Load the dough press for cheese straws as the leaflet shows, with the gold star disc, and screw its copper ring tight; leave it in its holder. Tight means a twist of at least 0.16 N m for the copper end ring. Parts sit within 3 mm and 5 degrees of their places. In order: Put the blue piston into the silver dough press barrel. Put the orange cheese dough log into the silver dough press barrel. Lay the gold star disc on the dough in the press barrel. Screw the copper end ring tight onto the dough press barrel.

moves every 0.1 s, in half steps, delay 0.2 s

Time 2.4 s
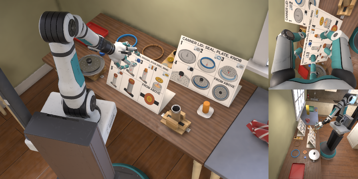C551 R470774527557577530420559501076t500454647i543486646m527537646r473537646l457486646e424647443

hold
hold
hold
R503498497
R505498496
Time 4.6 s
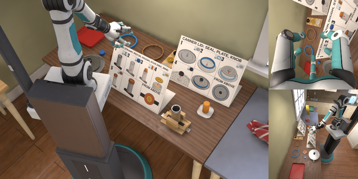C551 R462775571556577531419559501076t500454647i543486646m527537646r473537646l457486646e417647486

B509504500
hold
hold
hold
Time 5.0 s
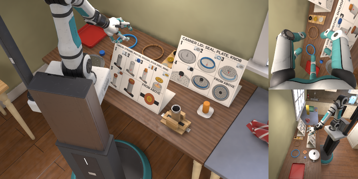C551 R461774578556577531419559501076t500454647i543486646m527537646r473537646l457486646e415647495

hold
R481506521
R462512542500500503500
R446518561500502506500
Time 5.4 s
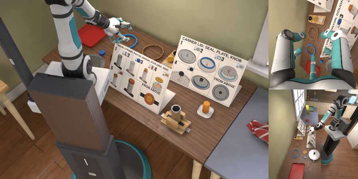C551 R461774578556577531419559501076t500454647i543486646m527537646r473537646l457486646e415647495

R438524570498502507500
R434530574495500509500
R435534575496500511500
R437540574497500513500
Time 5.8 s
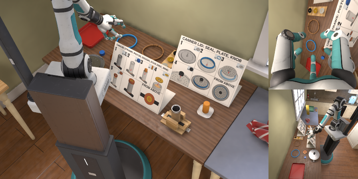C551 R448779592554579529417556501076t500454647i543486646m527537646r473537646l457486646e414650508

R438546570497502513500
R443554566497502513500
R448564562497502513500
R454572557497502513500
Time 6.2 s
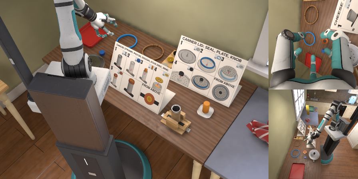C551 R434789608548584526413549501076t500454647i543486646m527537646r473537646l457486646e410657525

R459578550497502513500
R462584545494504518500
R465586540491504523500
R471586534489504527500
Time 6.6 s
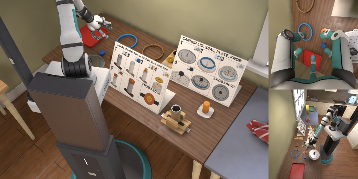C551 R424806621540589522409541502076t500454647i543486646m527537646r473537646l457486646e406669541

R473582530486504530500
R473580527487504532500
R474582525487504532500
R475582523488504529500
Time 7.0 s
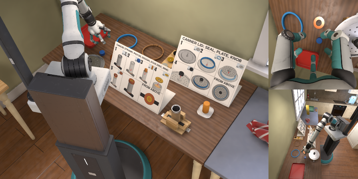C551 R416825629522597511402522502076t500454647i543486646m527537646r473537646l457486646e407684554

R477580522486504524500
R482570515491504518500
R486556509496504511500
R494530502500502506500
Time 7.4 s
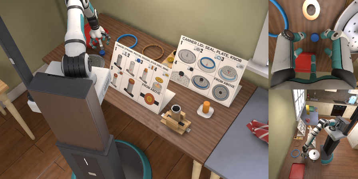C551 R410843634504600501400504504076t500454647i543486646m527537646r473537646l457486646e410702564

hold
hold
hold
hold
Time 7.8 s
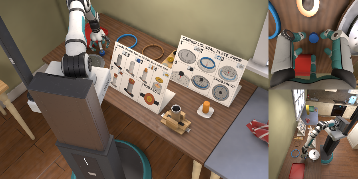C551 R408849635500600500400500505076t500454647i543486646m527537646r473537646l457486646e411710567

hold
hold
R500496497
hold
R500498497
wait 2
R503516495t500504500i497501500m498498500r502498500l503501500
R505534493t500507500i494502500m496495500r504495500l506502500
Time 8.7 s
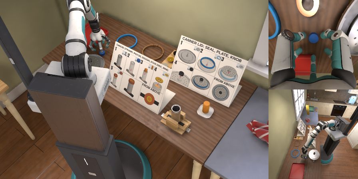C551 R408849635500600500400500505076t500454647i543486646m527537646r473537646l457486646e411709567

R505542493t500510500i491503500m494492500r506492500l509503500
R505538496t500511500i489503500m494491500r506491500l510504500
R503534495t500511500i489503500m493491500r507491500l511504500
R500526497t500511500i489504500m493491500r507491500l511504500
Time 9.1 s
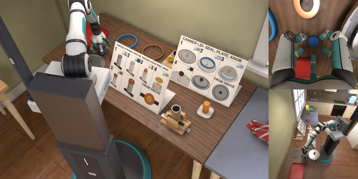C551 R409855634500600500400500505065t500461647i538488646m524533646r476533646l462487646e411714568

R500514497t500506500i490504500m493491500r507491500l510503500
Rt500505500i495502500m497496500r503496500l505501500
Ri496501500m497496500r503496500l504501500
Rt500505498i494502497m497495497r503495497l506502497
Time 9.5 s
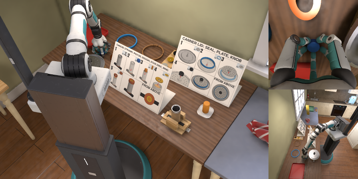C551 R409861634500600500400500505039t500474647i526492647m516523647r484523647l474492647e411719569

Rt500510495i487504494m492489494r508489494l512504494
R500496497t500512493i484505491m490486491r510486491l516505491
R500490497l515505492
R502480499t500512494i484505491m490486491r510486491l516505492
R502468499
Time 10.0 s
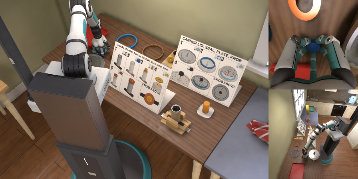C551 R409861634500600500400500505034t500476646i523492646m515521646r485521646l477492646e411719569

R502456499
R500448497
R500450497
R500468497
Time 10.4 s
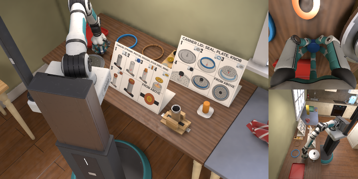C551 R409855634500600500400500505034t500476646i523492646m515521646r485520646l477492646e411714568

hold
R502498499
hold
R503492497
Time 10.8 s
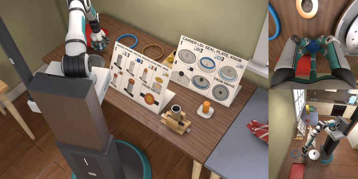C551 R409848633500600500400500505034t500476646i523492646m515521646r485520646l477492646e411708567

R513470497501502502500
R525444495504504502500
R536422490507506502500
R544410487510506502500
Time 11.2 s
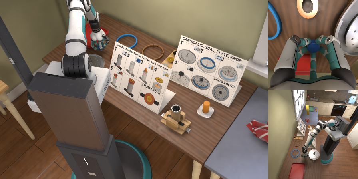C551 R410846634500600500400500506034t500476646i523492646m515521646r485520646l477492646e412706566

R550406482514508504500
R553406479515510506500i484506492m490486492r511487492l516506492
R555406475518510506500
R557408471519510507500
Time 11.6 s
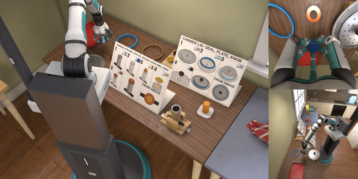C551 R418828632498600508401497511034t500476646i523492646m515521646r485520646l477492646e417690558

R557412465521510509500
R558416460522510508500
R557420452522510508500
R557424447521512509500
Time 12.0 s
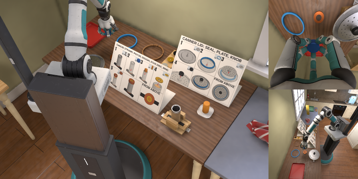C551 R430809626494597523402489517034t500476646i523492646m515521646r485521646l477493646e423672544

R558432438517512511500
R557440428516512510500
R557448418513512510500
R556456414511512509500
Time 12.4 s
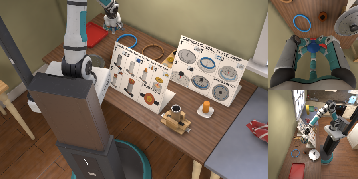C551 R442792616490592539405480523034t500476646i523492646m515521646r485521646l477493646e427659526

R555468410508512509500
R552478407505514509500
R550486404503514510500
R550492404502514509500
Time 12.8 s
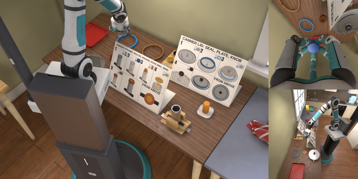C551 R454783598488587548409471530034t500476646i523492646m515521646r485521646l477493646e429652509

R551498402499514508500
R551504402498514510500
R551508405495514509500
R552512407492516509500
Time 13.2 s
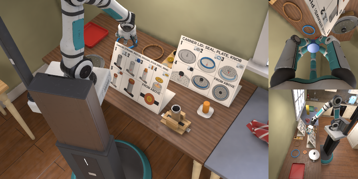C551 R465781578487585551415464539034t500476646i523492646m515521646r485521646l477493646e428649498

R554514405490516506500
R555518407487516506500
R555520410485518507500
R558522410482518507500
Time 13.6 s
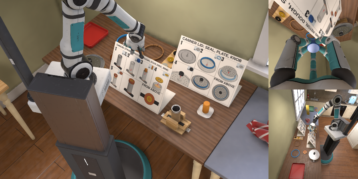C551 R476783557488586550423460550034t500476646i523492646m515521646r485521646l477493646e431649493

R558524410480518504500
R558524410478518502500
R557526413474518501500
R559526414472518500500
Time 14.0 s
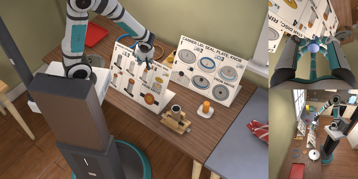C551 R488788538490590541432463563034t500476646i523492646m515521646r485521646l477493646e437650491

R560528416472518500500
R560528416472518498500
R561530417473518496500
R563530416476518496500
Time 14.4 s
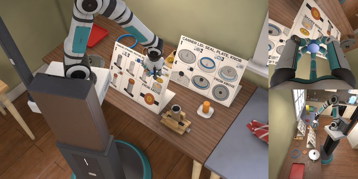C551 R500793519493596526442475577034t500476646i523492646m515521646r485521646l477493646e444652489

R563532416479518497500
R561534417481518495500
R559534421483516496500
R555532428486514496500
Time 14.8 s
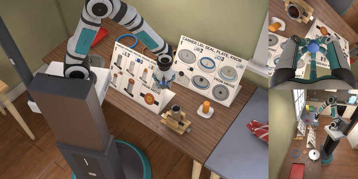C551 R513800500497599511453489587034t500476646i523492646m515521646r485521646l477493646e454657486

R546530440490512498500
R535526455493508498500
R519516476
R505504493496502498500
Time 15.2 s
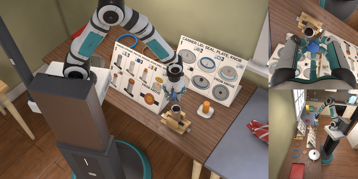C551 R525807484499600503463497593034t500476646i523492646m515521646r485521646l477493646e465663482

hold
Rt500511495i484507491m489486491r512487491
hold
hold
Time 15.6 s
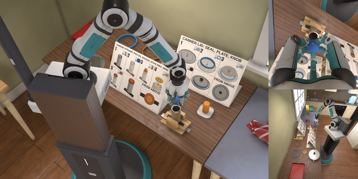C551 R527809481499600500464500593034t500476646i523492646m515521646r485521646l477493646e467665482

hold
R497500503
hold
hold
R497498500
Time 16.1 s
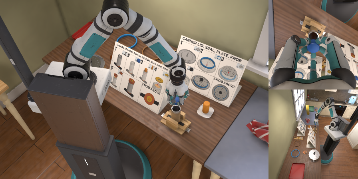C551 R527809482500600500464500593034t500476646i523493646m515521646r486521646l477493646e467665482

hold
R497506500
R498522501
R500536500
R500544500
R498544501
